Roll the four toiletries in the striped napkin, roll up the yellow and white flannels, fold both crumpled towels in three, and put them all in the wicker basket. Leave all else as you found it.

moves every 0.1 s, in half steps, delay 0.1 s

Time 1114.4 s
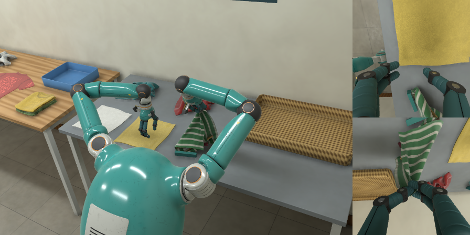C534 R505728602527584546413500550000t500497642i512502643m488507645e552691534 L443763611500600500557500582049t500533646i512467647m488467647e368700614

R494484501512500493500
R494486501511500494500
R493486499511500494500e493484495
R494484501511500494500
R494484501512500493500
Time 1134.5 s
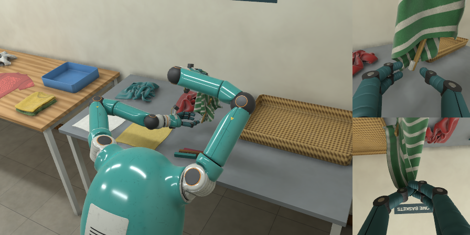C534 R511690617546542578414500551000t500497642i512502643m488507645e545680530 L500755619586531540542501409035t500526646i512475647m488475647e381727626

L517506507
L515506508
L515506506
L515506506e515516503
L515504508e515518503
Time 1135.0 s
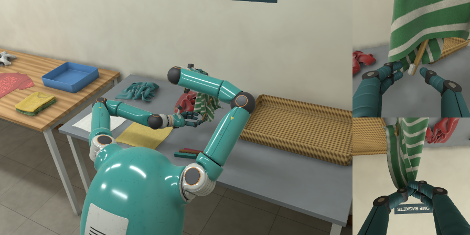C534 R511690617546542578414500551000t500497642i512502643m488507645e545680530 L504757621586531540542501409035t500526646i512475647m488475647e385730627

L515504508e511516503
L513502507
L510504506
L508506502
hold
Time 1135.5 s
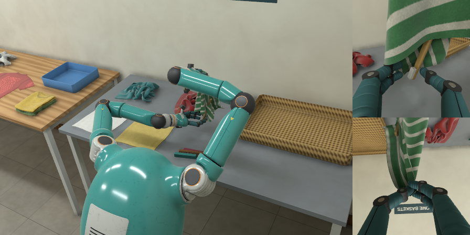C534 R511690617546542578414500551000t500497642i512502643m488507645e545680530 L507758622587531540542501409035t500526646i512475647m488475647e388732627

hold
hold
hold
hold
hold
hold
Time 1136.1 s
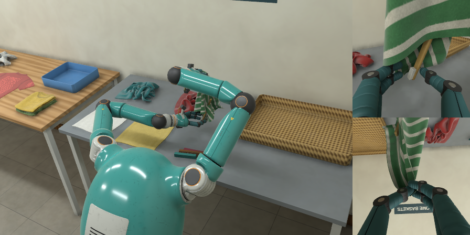C534 R511690617546542578414500551000t500497642i512502643m488507645e545680530 L508758622586531540542501409035t500526646i512475647m488475647e388732627

L500496500
L502492499
L503488496
L504486495i500501500m500501500
L504484495
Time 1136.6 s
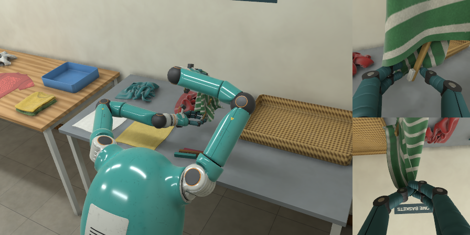C534 R511690617546542578414500551000t500497642i512502643m488507645e545680530 L508756622586531540542501409035t500526646i512475647m488475647e388731627

L504484495
L504486495
L504490498
hold
L500498500
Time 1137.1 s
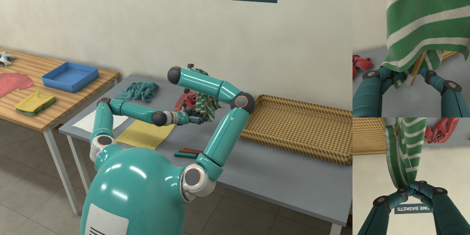C534 R511690617546542578414500551000t500497642i512502643m488507645e545680530 L509753621586531540542501409034t500526646i512475647m488476647e390729627

hold
hold
Lt500497500i500503500m500503500
Lt500497499i500503499m500502499
Li500502500m500502500
